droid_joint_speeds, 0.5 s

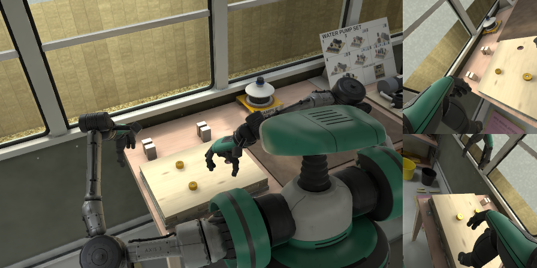R joints 119 19 -83 121 77 -76 66, 355 118 160, 1 0 -100, 75 66 1, 60, tips 15 9 124, 24 84 126, 7 84 125, -10 40 65, -21 39 59. L joints 63 81 -16 102 99 -89 -9, 470 391 229, 0 0 -100, -87 49 0, 70, tips 15 -4 124, 21 -89 126, 4 -90 125, -13 -90 122, -28 -92 108. Torso joints 188. Base. Camera -435 434 950, 76 -24 -60, -34 -94 -6

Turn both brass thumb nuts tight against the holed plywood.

[0.00, 0.02, 0.01, 0.02, 0.01, -0.01, 0.00, 0.38, 0.000, 0.000, 0.000, 0.000, 0.000, 0.000, 0.000, 0.000, 0.000, 0.000, 0.000, 0.000, 0.000, 0.000, 0.000, 0.00, 0.00, 0.00, 0.00, 0.00, 0.00, 0.00, 0.27, 0.000, 0.000, 0.000, 0.000, 0.000, 0.000, 0.000, 0.000, 0.000, 0.000, 0.000, 0.000, 0.000, 0.000, 0.000, 0.000, 0.000, 0.000, 0.000]
